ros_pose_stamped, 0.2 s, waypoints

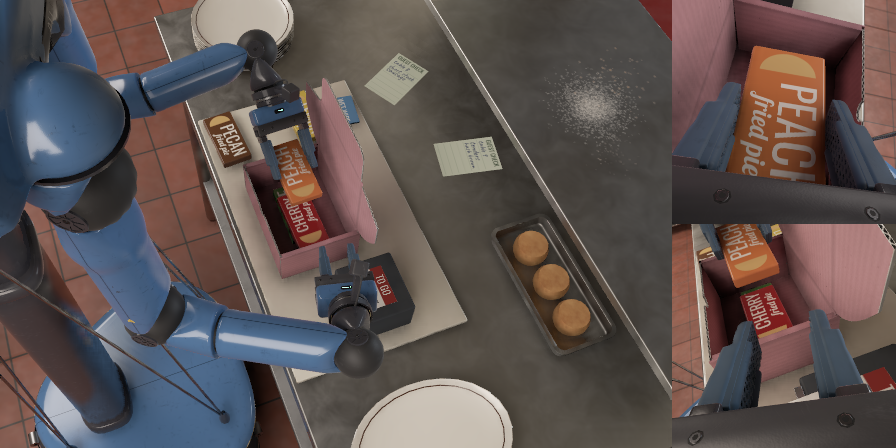R 410 -202 170, 22 91 -36, 97 -24 0, 37. L 410 12 141, 2 -80 -60, -100 -4 1, 62. Base. Camera 141 -751 1327, 22 45 -86, 93 -37 4
right_pose: {position: {x: 0.4101, y: -0.2022, z: 0.1699}, orientation: {x: -0.649, y: -0.509, z: -0.445, w: 0.348}}
right_gripper: {position: 0.0374}
left_pose: {position: {x: 0.4103, y: 0.0122, z: 0.1408}, orientation: {x: 0.644, y: -0.619, z: 0.321, w: 0.314}}
left_gripper: {position: 0.0617}
base: {forward: 0.0000, left: 0.0000, turn_left: 0.000}

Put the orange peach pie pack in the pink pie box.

right_pose: {position: {x: 0.4099, y: -0.2021, z: 0.1699}, orientation: {x: -0.649, y: -0.510, z: -0.443, w: 0.350}}
left_pose: {position: {x: 0.4085, y: -0.0194, z: 0.1408}, orientation: {x: 0.639, y: -0.624, z: 0.321, w: 0.314}}
left_gripper: {position: 0.0575}
base: {forward: 0.0001, left: -0.0002, turn_left: 0.000}
